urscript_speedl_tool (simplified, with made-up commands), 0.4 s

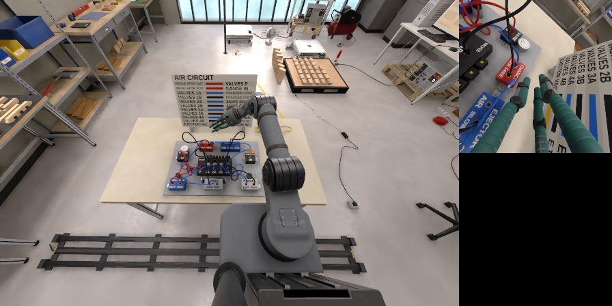R -108 765 687, -77 64 5, -62 -76 21, 24. Base. Head 0 57. Camera 911, 0 84 54, 100 0 0

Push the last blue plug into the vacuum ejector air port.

speedl(in_tool([-0.012, -0.067, 0.058, 0.00, 0.00, 0.00]), a=5)
rq_move(207)
set_base([0.000, 0.000, 0.000])
set_head([0.00, 0.00])
